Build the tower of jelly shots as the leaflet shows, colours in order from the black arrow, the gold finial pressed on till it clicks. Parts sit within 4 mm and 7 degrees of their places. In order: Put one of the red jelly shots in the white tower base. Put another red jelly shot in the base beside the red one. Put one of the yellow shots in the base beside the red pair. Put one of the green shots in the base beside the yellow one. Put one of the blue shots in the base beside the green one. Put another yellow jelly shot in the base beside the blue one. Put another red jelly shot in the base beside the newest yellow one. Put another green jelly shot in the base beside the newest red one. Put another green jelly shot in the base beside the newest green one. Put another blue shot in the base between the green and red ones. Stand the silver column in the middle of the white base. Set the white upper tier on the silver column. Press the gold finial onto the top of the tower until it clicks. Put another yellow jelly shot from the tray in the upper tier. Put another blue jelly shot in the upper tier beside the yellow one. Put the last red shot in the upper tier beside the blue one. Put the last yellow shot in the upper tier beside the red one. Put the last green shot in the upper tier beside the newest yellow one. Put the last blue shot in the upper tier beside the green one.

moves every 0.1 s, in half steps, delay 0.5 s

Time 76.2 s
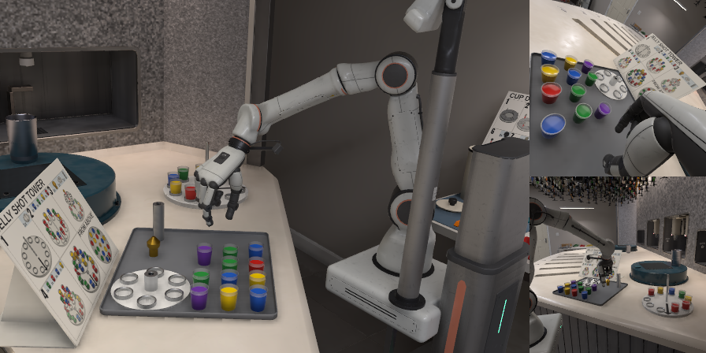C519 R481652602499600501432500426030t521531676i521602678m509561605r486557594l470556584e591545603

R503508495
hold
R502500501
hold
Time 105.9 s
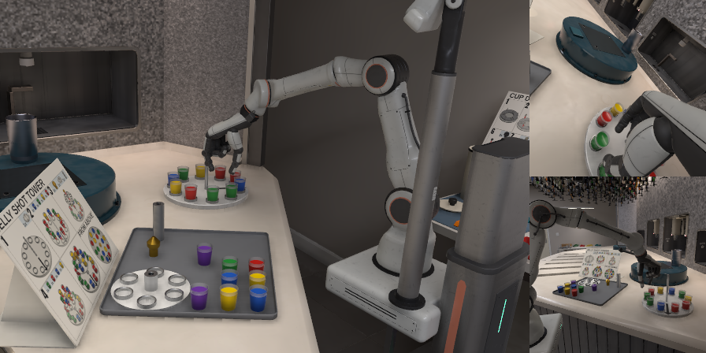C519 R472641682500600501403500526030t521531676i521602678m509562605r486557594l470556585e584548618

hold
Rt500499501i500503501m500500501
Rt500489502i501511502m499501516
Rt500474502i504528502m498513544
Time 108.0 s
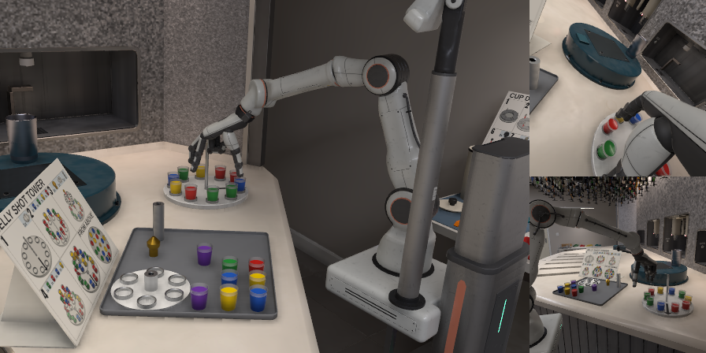C519 R469640678500600500403500524124t521495677i533639680m509642678r486557594l470556585e584548617

R466494431500492500500t500510500i500488500m500488500
R465494428500490500500t500509500i500489500m500488500
R464492427499490502500t500509500i500488500m500488500
R464492430499490502500t500508500i500488500m500488500
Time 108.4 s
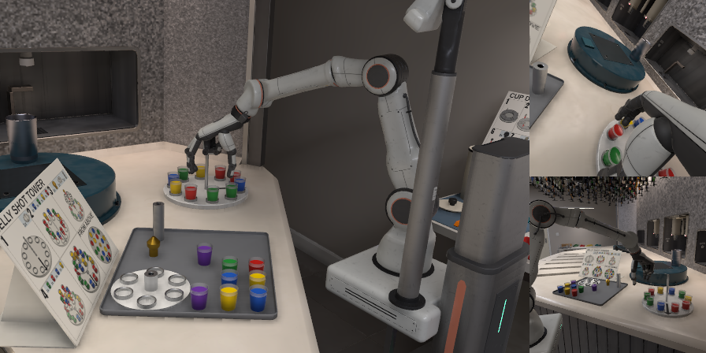C519 R465640670499600500402500521095t521512677i533629678m509627678r486557594l470556585e583548615

R464494430499488502500t500508500i500488500m500488500
R465494428499488502500t500508500i500488500m500494500
R465494428499490502500t500502500i500495500m500495500
R465494428499490502500t500502500i500496500m500497500
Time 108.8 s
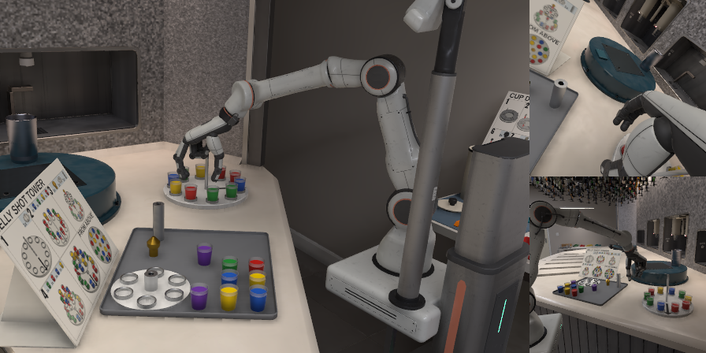C519 R457639654500600500401500514067t521524677i533613678m508611678r486557594l470556585e581548612

R464494430499490502500t500499500i500499500m501500500
R464492430499492502500t500504499i500496499m500499499r500500499l501500499
R466494431499492502500t500502500i500499500m500499500r499500500l501500500
R470496438499494502500t500502500i500499500
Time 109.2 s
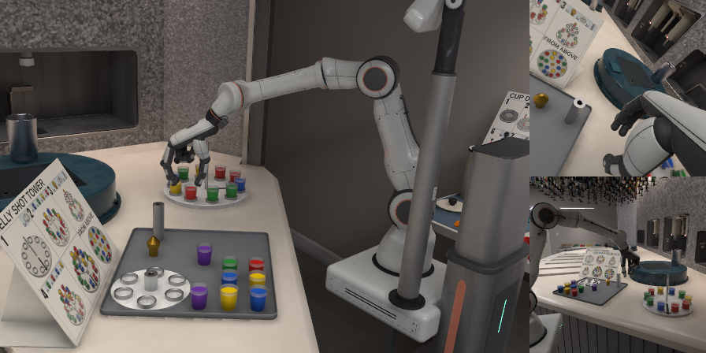C519 R448638638500600500400500506045t521533677i533599678m508600678r486557594l470556585e577549609

R474500448499496502500t501505499i500497499m500497499r500500498l500500498
R482506465499496502500t500501500i501500500m500499500r500500501l500500501
R491510477i500501500r500500501l500500501
R498508492
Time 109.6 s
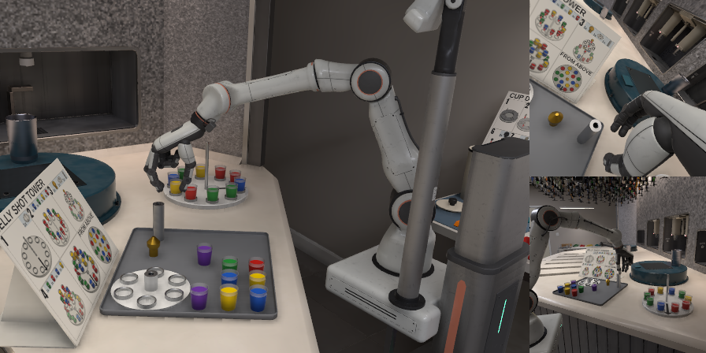C519 R440637622500600500400500499041t521535676i533596678m509598677r486557593l470556584e572551607

R503502499
hold
R503498499
R503498499
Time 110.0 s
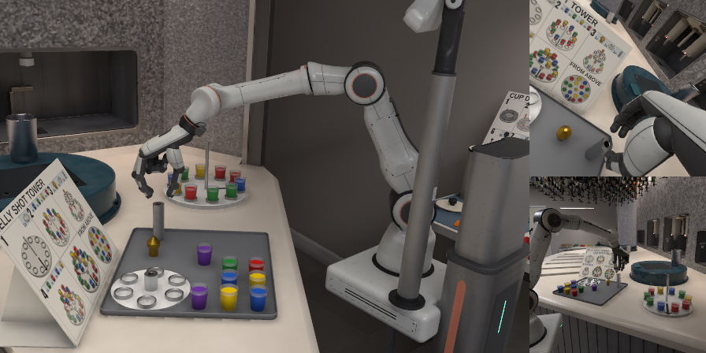C519 R435639614500600500400500496039t522537676i534596678m509597678r486557594l470556585e568553605

hold
hold
hold
hold
R504496500
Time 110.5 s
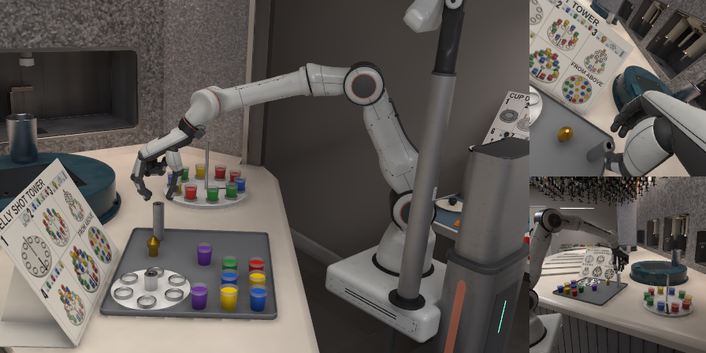C519 R435639613499600500400499496039t521536676i533597678m509597678r486557594l470556585e568553605

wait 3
R502510501
R502522501
R503530499
R503530499
R504530500
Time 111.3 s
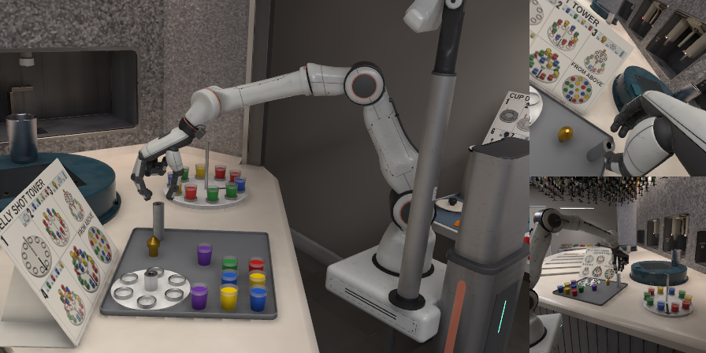C519 R435639614499600500400499496039t521536676i533597678m509597678r486557594l470556585e568553605

R504528500t500502500i500499500m500497500
R503518499t500504500i500496500m500495500
R503510499t500504500m500495500
R503504499t500504500i500496500m500495500
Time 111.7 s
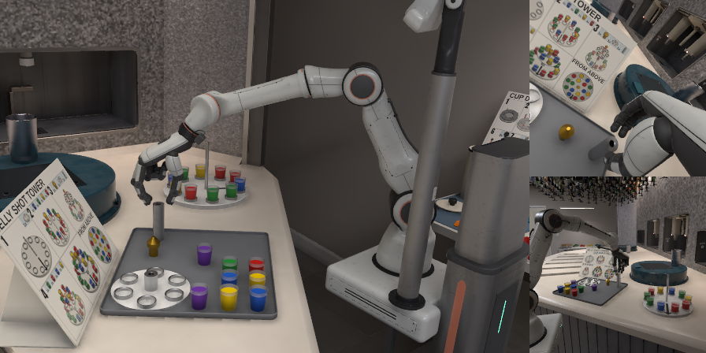C519 R435644614499600500400499496039t521536676i533597678m509597678r486557594l470556585e567554605

Rt500503500i500496500m500495500
R502498501t500503500i500496500m500495500
Rt500499500i500496500m501500500
Ri500496500
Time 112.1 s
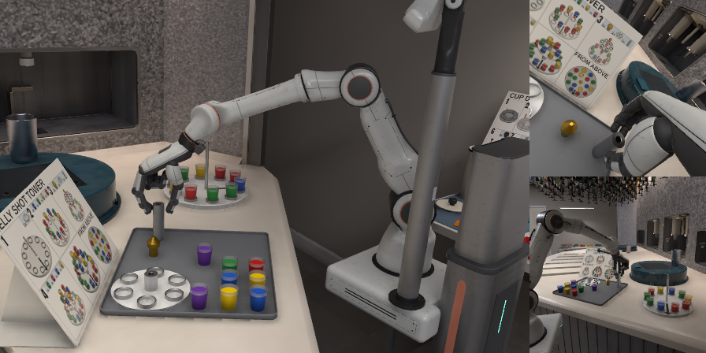C519 R435650614499600500400499496034t522539676i533594678m509593678r486557594l470556585e566554605

Ri500499500
Rt501510498i500498499m499494498r500500498l501500498
Rt501518496i499495498m499491497r500500496l501500496
Rt501512498i499496499m499494498r500500496
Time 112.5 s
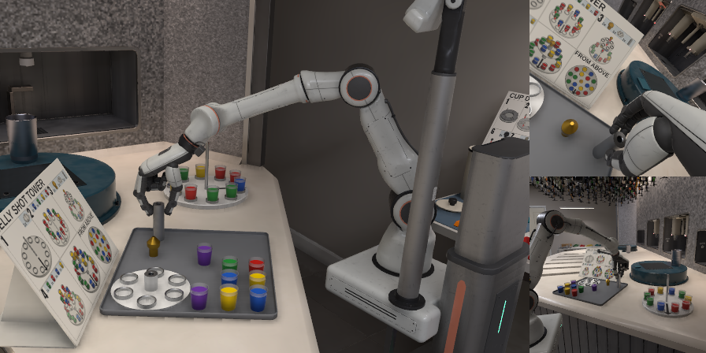C519 R435650614499600500400499496026t522541677i533589678m509588678r486557594l470556585e565554605

R503494499t500512497i499495499m500493498r500500496l501501496
R503486499t501514496i499493498m500492497r500500496l501501496
R503468502t501516495m500491496r500501496
R505448510t501517495i499491497m499489496r500501496l500501497
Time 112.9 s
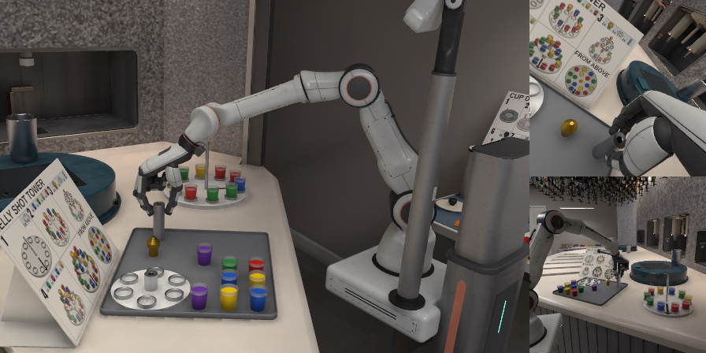C519 R435651614499600500400499496025t522542676i534588678m509588678r486557593l470556584e565554605

R510434533500504500500t501519495i499491497r500501496l500501497
R516428557500508500500t501521494i499490497m499488496r500501496l500501497
R523430576500512500500t501524493i498489497m500487495r500501496l500501497
R523438586500512500500
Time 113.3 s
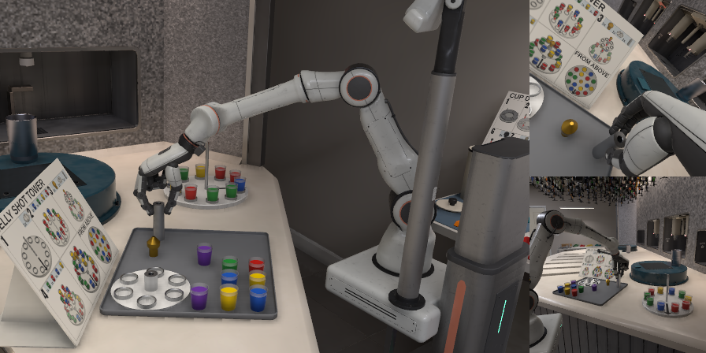C519 R435649614499600500400499496023t522543676i533588678m509588678r486557587l470557578e566554605

R525442592501512498500r499502498l500501498
R523444593501514498500
R525448594500516500500
R525452594500516500500r500502499
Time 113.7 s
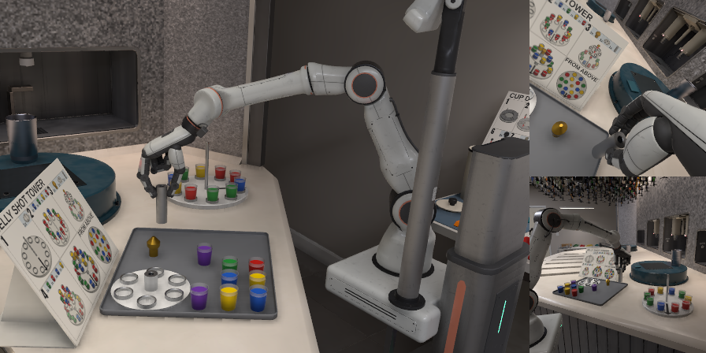C519 R437635623499600500400499501023t522543676i534587677m509588678r486558582l470558575e571552607

R526452597501516498500
R526452597501518498500
R526456597501518498500
R526458600503518499500
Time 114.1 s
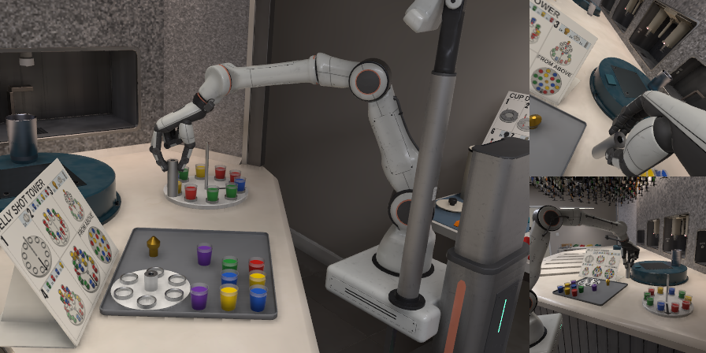C519 R442623643499600500401499511022t521543676i533587678m510588678r486560580l469559572e574551612

R526460600503518499500
R527462598500516500500
R526464600500514500500
R527466603503514499500
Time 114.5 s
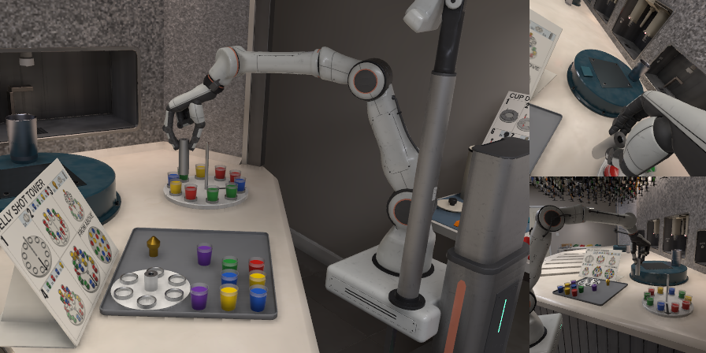C519 R447613665499600499403499524022t521543676i533587678m510588678r486561579l469559572e573552617

R526470600503514499500
R525476592502512501500
R520488572502508501500
R516498553500506500500
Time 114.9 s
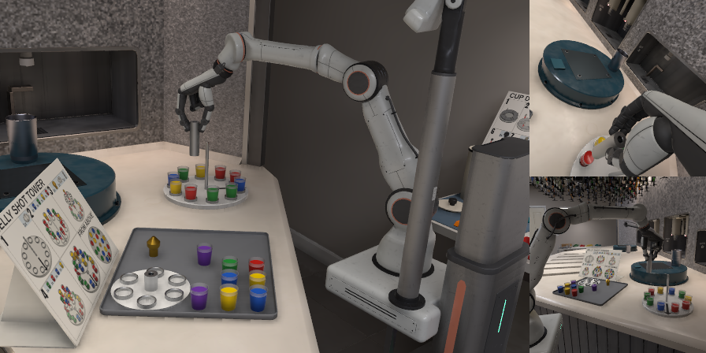C519 R452605687499600499407500536022t521543676i533587678m510588678r486561579l469559572e571556625

R509504527
R503508507
R501502498503500499500
hold
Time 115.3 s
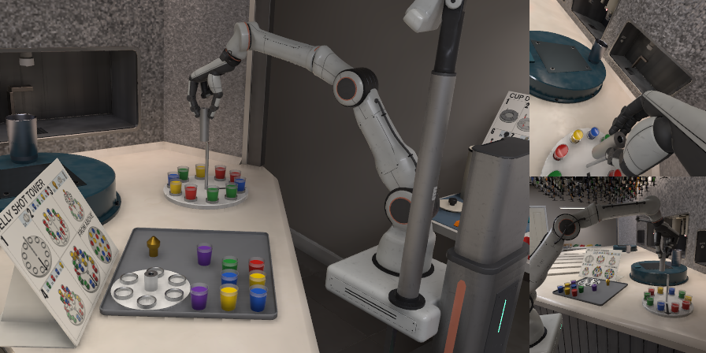C519 R457599708499600500411499545022t521543676i533587678m510588678r486561579l469559572e566562635

hold
R504498498
hold
Rt503524493m499486494
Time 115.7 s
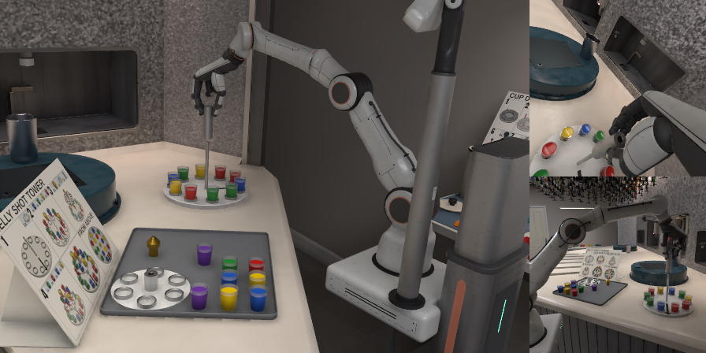C519 R458601713499600499411500546022t521543676i533587678m510588678r486561579l469559572e566564637

hold
hold
R503504499504500500500
R502510497506500502500
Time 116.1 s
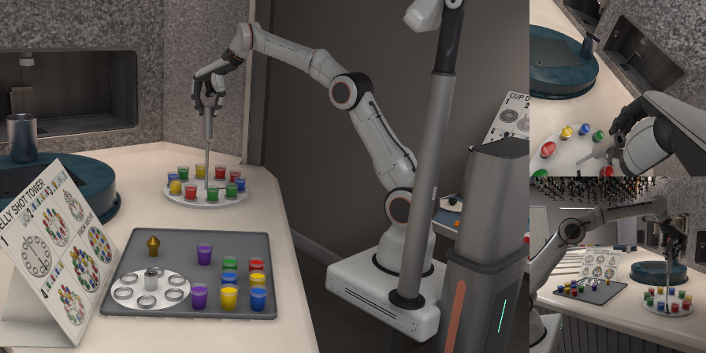C519 R459601713500600500411500546022t521543676i533587678m510588678r486561579l469559572e566564637

R502512497
R503510499
R503508499
R503508499
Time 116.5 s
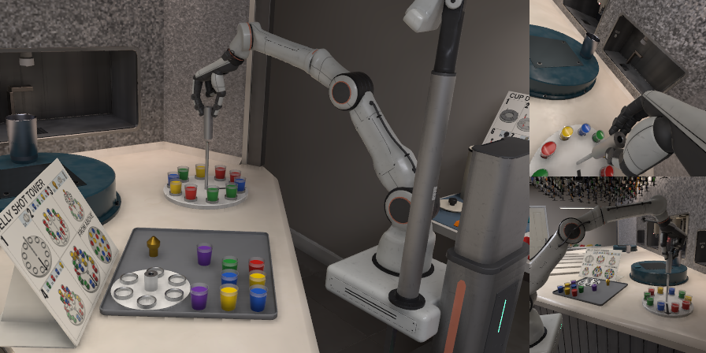C519 R458601713500600501411499547022t522543676i533587678m510587678r486561579l469559572e566563636

R503512499
R503520499
R503530499
R503542499
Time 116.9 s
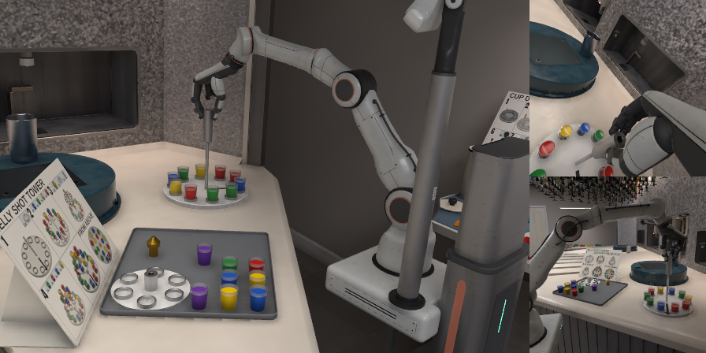C519 R458604713499600503411498546022t522543676i533587678m510587678r486561579l469559572e567562634

R503556499
R503566499
R503572499
R504572498
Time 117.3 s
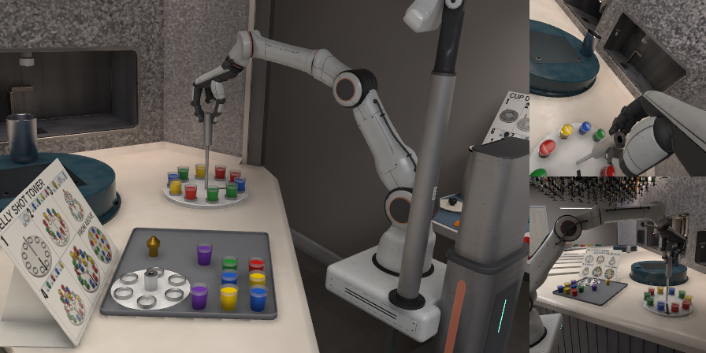C519 R458608713499600503411498546022t522543676i533587678m510587678r486561579l469559572e568561634

R503570499
R503568499
R503562499
R503554499
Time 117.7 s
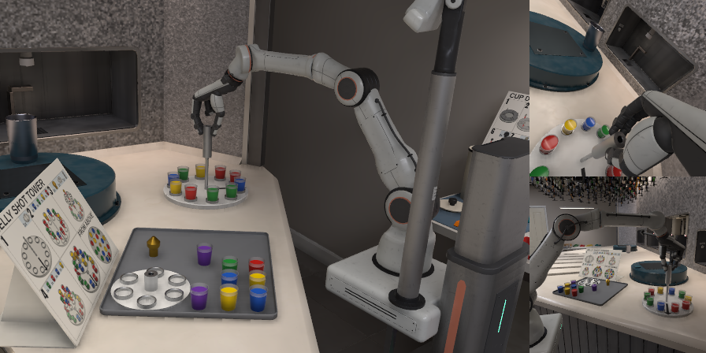C519 R458621713499600502411498546022t522543676i533587678m510587678r486561579l469559572e569560633

R503540499
R503528499
R504516498
R503510499t501518495i499492497m499489495
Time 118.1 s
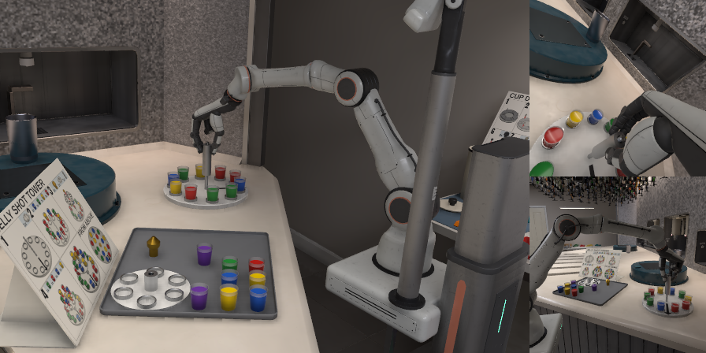C519 R458638713499600502411498546022t522543676i533587678m510587678r486561579l469559572e568561634

R503504499t500506498i500497499m500496498
R503502499t500499500i500501500m500501500
Rt500499500i500502500m500501500
Rt500499500m500502500
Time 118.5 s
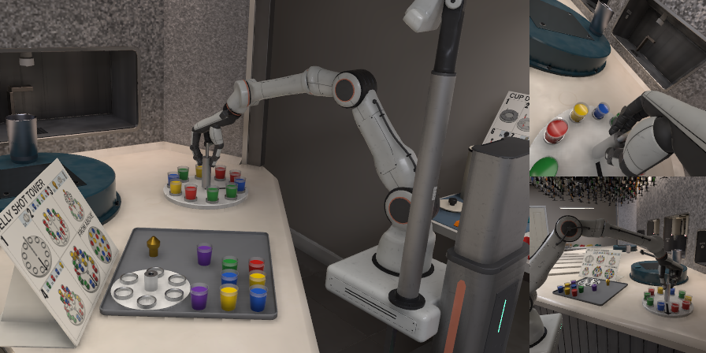C519 R458646713499600503412498547022t522543676i533587678m510587678r486561579l469559572e567562635

Rt500498500i500502500m500502500
Rt500495500i500506500m500507500r500499502l500499502
Rt500494500i500507500m500508500r500500505
Rt500497500m500505500r500497508l501497507
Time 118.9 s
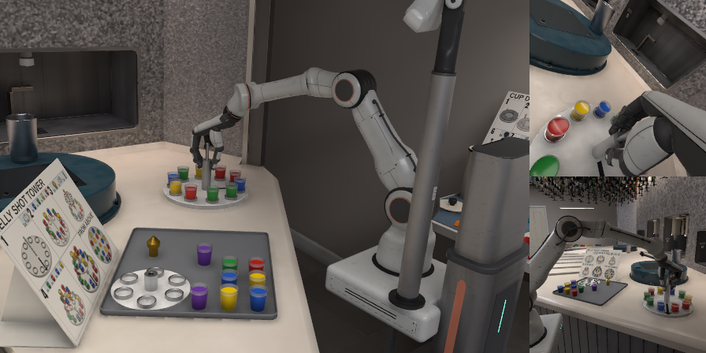C519 R458647713499600503412498547026t522541676i534588678m510589678r486561579l469559572e567562635

Ri500503500r500499504l501499504
Rr500496506l501498508
R503496499r500498507
R503492499497500501500l501499505
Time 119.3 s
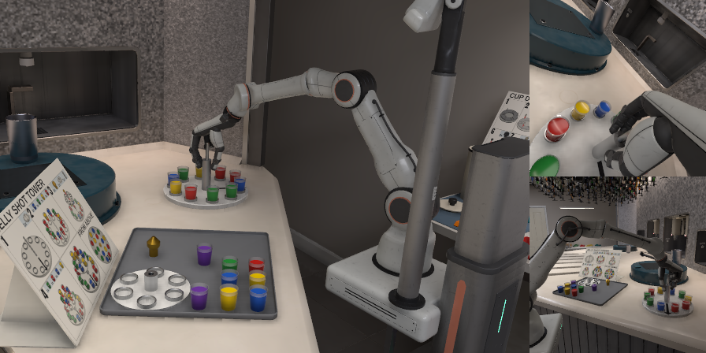C519 R458648713499600503412498547037t522537677i534594678m510596678r486561582l469558574e567562635

R502486501496500500500
R502466501
R503444499
R502418497
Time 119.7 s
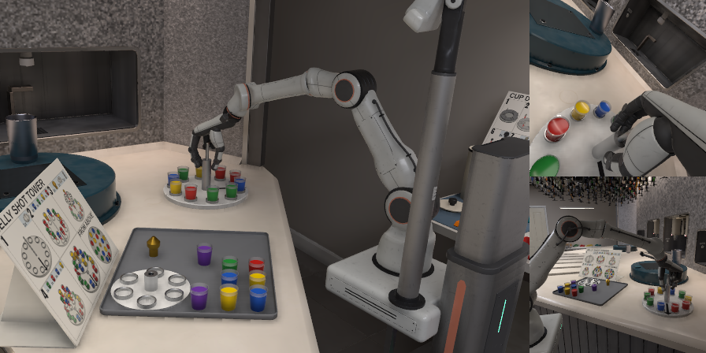C519 R458648713499600503412498547040t522536677i534597678m510597678r486557591l469555582e567562635

R500406493
R497404479498500499500
R493414460
R485440434
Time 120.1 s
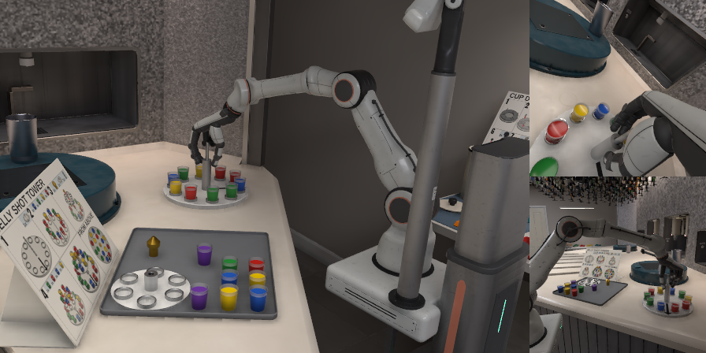C519 R458641713499600501412499547040t522536677i534597678m510597678r486557593l470555584e568562635

R480470412500502500500
R478494401
R479506399
R480514397
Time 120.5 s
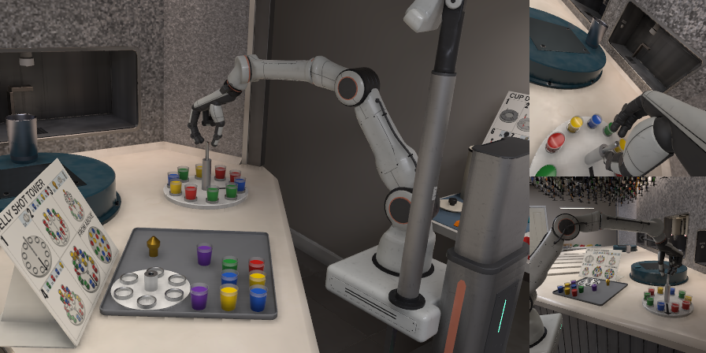C519 R457621708499600500412499547040t522536677i534597678m510597678r486557593l470555584e569559631

R480516397498502499500
R480518397
R482520398
R486522399500500500500
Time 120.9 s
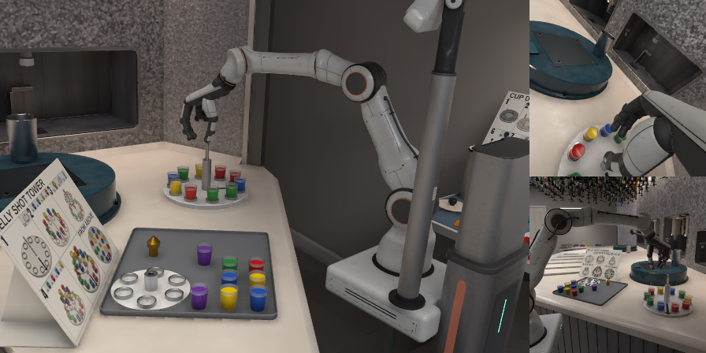C519 R452618688499600501412499548040t522536677i534597678m510597678r486557593l470555584e572554621

R486522399500502500500
R486522399
R489522398
R492522398497502501500
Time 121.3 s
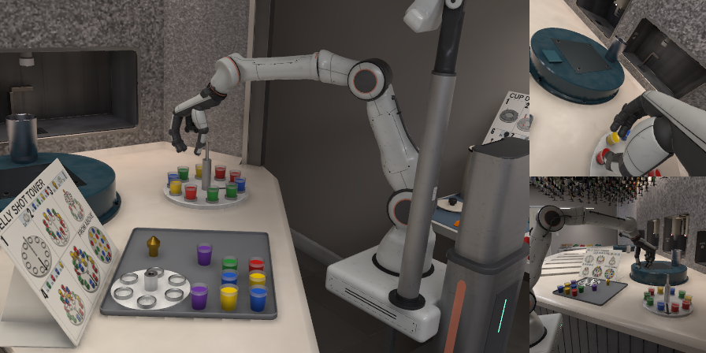C519 R447623665499600500413499549040t522536677i534597678m510597678r486557593l470555584e574551613

R493522396
R494520399500502500500
R495520397
R497522396
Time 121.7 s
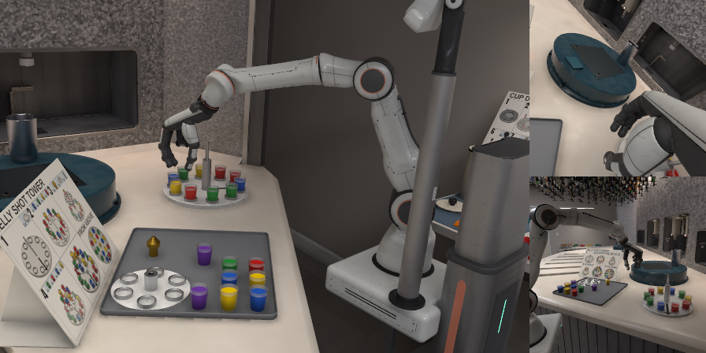C519 R444628642499600501413499550040t522536677i534597678m510597678r486557593l470555584e575550607

R499524397
R499522397498502499500
R500522396
R502524397
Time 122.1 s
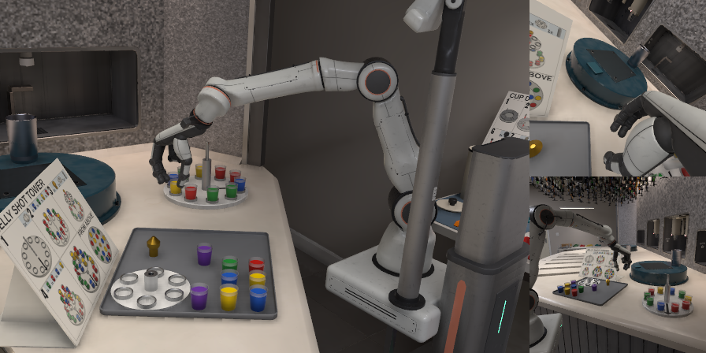C519 R442633619499600500414499552040t522536677i534597678m510597678r486557593l470555584e575549601

R505522399499500502500
R505522399
R506522397498502499500
R506522397
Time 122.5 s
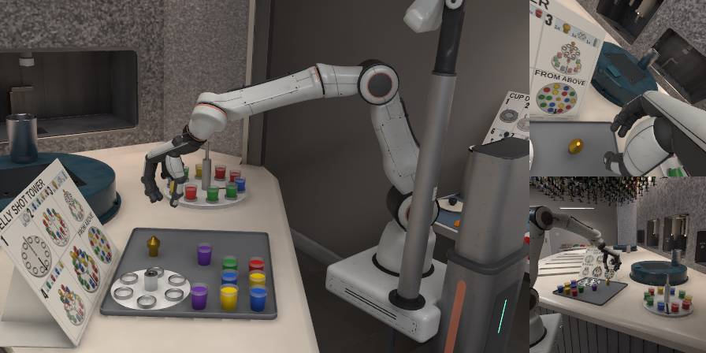C519 R441639596500600500415500553040t522536677i534597678m510597678r486557593l470555584e572551594

R508524398
R507524403
R507524407
R507524426
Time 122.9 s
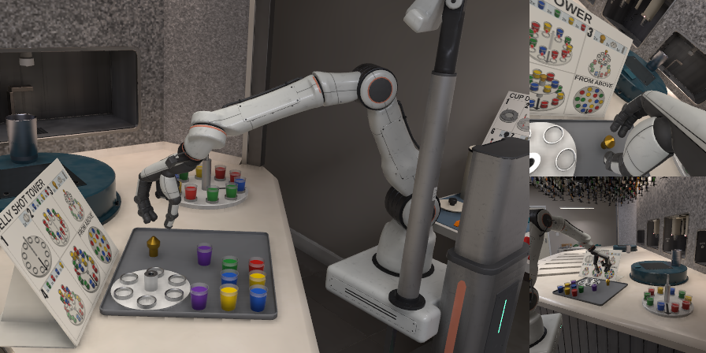C519 R442644573499600500416499554040t522536677i534597678m510597678r486557593l470555584e569553587

R507522448
R504516474
R502508494
R501502503
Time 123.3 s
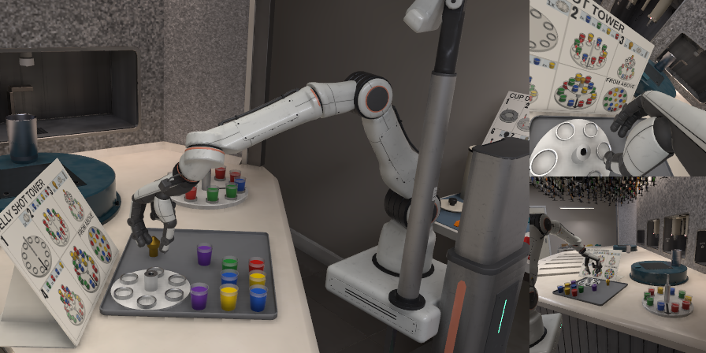C519 R443650551500600500416500554040t522536677i534597678m510597678r486557593l470555584e565557579

hold
R502498501499502502500
hold
R502498501500500500500
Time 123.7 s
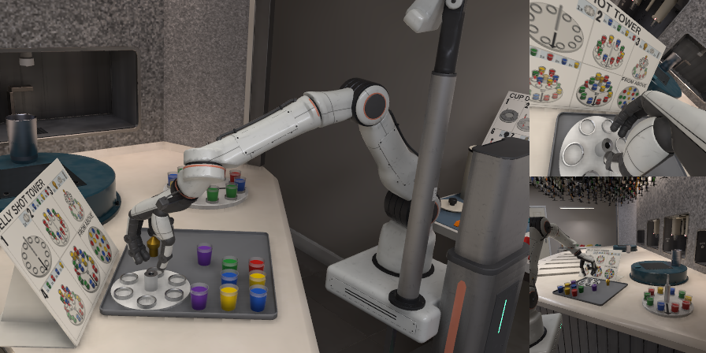C519 R444654544500600500416500554040t522536677i534597678m510597678r486557593l470555584e563559575

hold
hold
hold
hold
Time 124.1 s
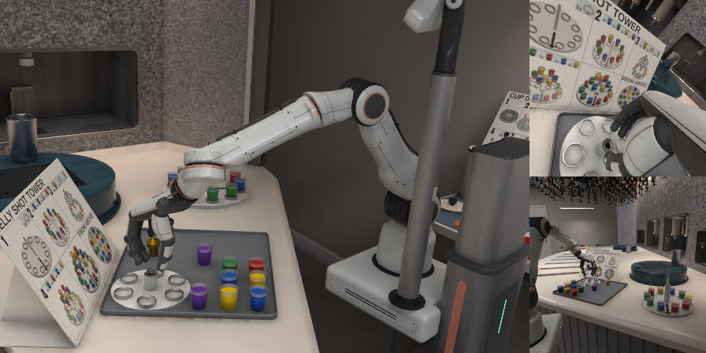C519 R444654544499600500416500554040t522536677i534597678m510597678r486557593l470555584e563559575

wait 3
R501510503
R499522502
R500530500
R502532501
R503530502
R502526501t500502500i500498500m499496499
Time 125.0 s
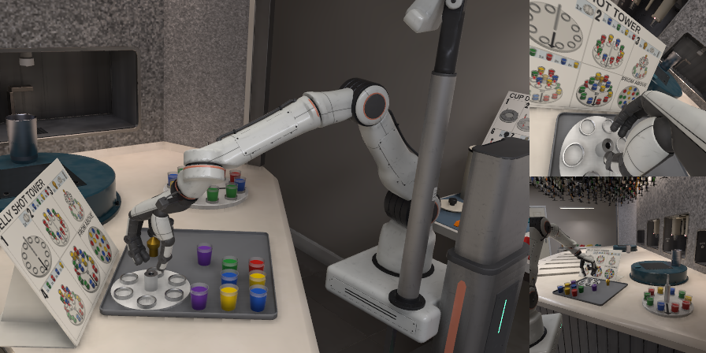C519 R444655544499600500416500554040t522536677i534597678m510597678r486557593l470555584e563559575

R502518501t500505500i500496500m499494499
R502512501
R502504501t500504500i500496500m500496500
Rt500504500i500496500m500496500
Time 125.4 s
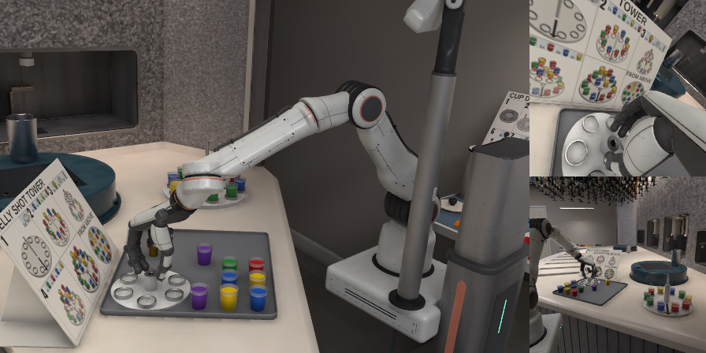C519 R444662544500600500416500554040t522536677i534597678m510597678r486557593l470555584e561561574

R502498501i500496500m500496500
Rt499499500i500496500m500496500
R502500501i500496500m500501500
Ri500496500
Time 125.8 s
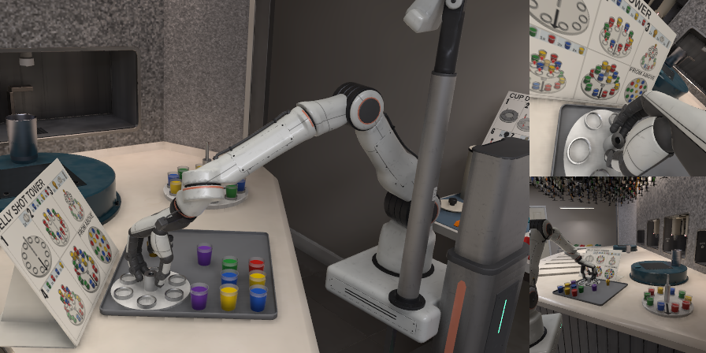C519 R443665544500600500416500554030t522541677i534593678m509591677r486557593l470555584e560562574

Rt500501500i499500500m501500500
Rt501512498i499496499m500494499r500500498l500500499
Rt501516496i499494498m500492498r500500496l501500496
R502494501t501515496i499493498m499493497r500500496
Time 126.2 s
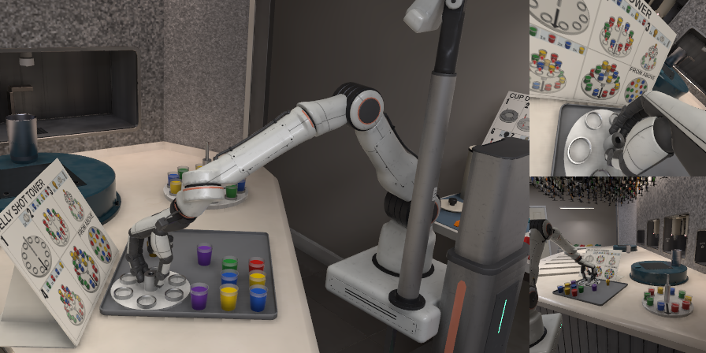C519 R443665544499600500416500554026t521541677i534588678m509588678r486557593l470555584e560562574

R502488501t502517495i498492497m499492496r500500496l501501496
R502470504t502520494i498490497m499490496r500500496l501501496
R502452511t502523493i498489496m500489496r500501496
R503438535t502526492i498487496m500488495r500501496l500501497
